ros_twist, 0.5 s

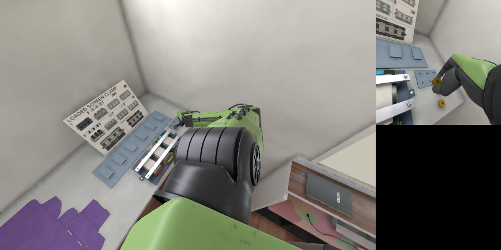R 334 -585 108, 13 -10 -99, 63 -76 16, 11, tips 15 29 124, 15 66 125, 6 45 62, -10 43 55. Base. Head -68 53. Camera 78 -70 836, 23 -56 -79, -93 -37 0

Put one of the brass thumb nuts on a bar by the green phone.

twist: {linear: {x: 0.052, y: 0.027, z: -0.001}, angular: {x: 0.08, y: -0.01, z: -0.65}}
gripper: {position: 0.000}
thumb: {thumb_x: 0.000, thumb_y: 0.000, thumb_z: 0.000}
index: {index_x: 0.000, index_y: 0.000, index_z: 0.000}
middle: {middle_x: 0.000, middle_y: 0.000, middle_z: 0.000}
ring: {ring_x: 0.000, ring_y: 0.000, ring_z: 0.000}
cmd_vel: {linear: {x: 0.000, y: 0.000}, angular: {z: 0.000}}
head: {pan: 0.00, tilt: 0.00}
